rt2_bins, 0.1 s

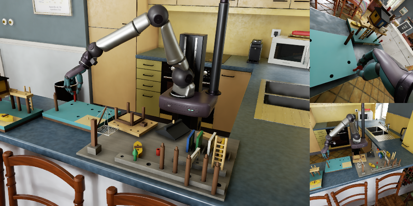R 396 -456 80, 2 -2 -100, 75 -66 3, 9, tips 15 33 124, 24 57 126, 7 57 125, -10 43 56, -22 42 51. Base. Camera 1315 393 496, -85 -37 -36, -41 91 3

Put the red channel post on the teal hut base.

0 128 128 128 128 128 128 255 128 128 128 128 128 128 128 128 128 128 128 128 128 128 128 128 128 128
